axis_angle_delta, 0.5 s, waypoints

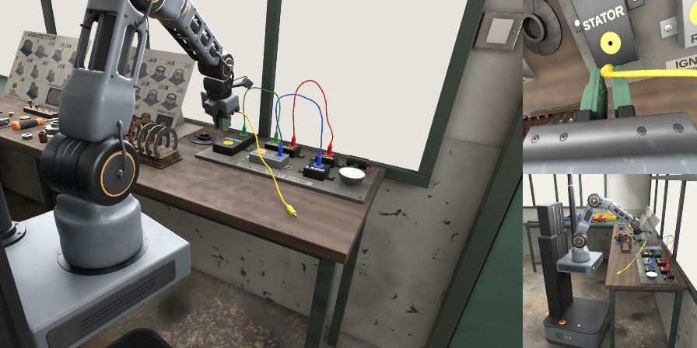R 521 148 111, 31 16 -94, 6 -99 -14, 11. Base. Camera -188 -544 425, 72 54 -43, 63 -78 7

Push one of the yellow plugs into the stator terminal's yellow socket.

position: 1.8 0.5 -1.6; rotation: -0.37 -0.75 0.55 15.8; gripper: 0.0
base: 0.0 0.0 0.0
